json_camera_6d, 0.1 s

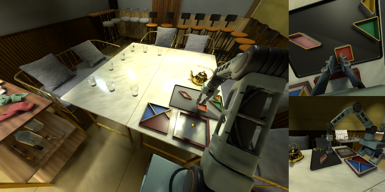R 448 54 770, 0 66 75, 93 28 -25, 22. Base. Camera 677, 0 -67 -74
{"arm": {"position": [0.448, 0.054, 0.770], "rotation": [0.372, -0.694, 0.616, 0.928, 0.277, -0.248], "gripper": 0.022}, "base": [0.000, 0.000, 0.000]}

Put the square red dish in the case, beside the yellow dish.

{"arm": {"position": [0.446, 0.066, 0.780], "rotation": [0.380, -0.697, 0.608, 0.925, 0.285, -0.251], "gripper": 0.022}, "base": [0.000, 0.000, 0.000]}
